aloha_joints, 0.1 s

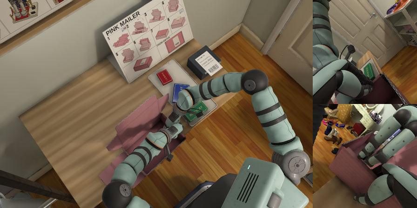R joints 118 42 -132 93 -5 32 79, 494 -59 886, 0 0 -100, -2 100 0, 21, tips 13 22 105, 18 57 106, 4 56 105. L joints 118 42 -117 106 13 10 83, 444 -55 944, 2 -25 -97, -9 96 -25, 0, tips 12 -32 104, 18 -39 104, 4 -39 104. Torso joints 219. Base. Camera 217 257 2222, 28 -23 -93, -64 -77 0
[2.058, 0.740, -2.046, 1.848, 0.228, 0.172, 1.452, 0.00, 0.012, -0.032, 0.104, 0.018, -0.039, 0.104, 0.004, -0.039, 0.104, 2.066, 0.734, -2.304, 1.621, -0.086, 0.551, 1.383, 0.27, 0.013, 0.022, 0.105, 0.018, 0.057, 0.106, 0.004, 0.056, 0.105, 0.219, 0.000, 0.000, 0.000]

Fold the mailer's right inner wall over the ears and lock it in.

[2.069, 0.737, -2.056, 1.852, 0.230, 0.169, 1.454, 0.00, 0.012, -0.036, 0.102, 0.018, -0.040, 0.104, 0.004, -0.041, 0.105, 2.070, 0.735, -2.305, 1.623, -0.086, 0.551, 1.384, 0.26, 0.013, 0.023, 0.105, 0.018, 0.057, 0.106, 0.004, 0.056, 0.105, 0.219, 0.000, 0.000, 0.000]
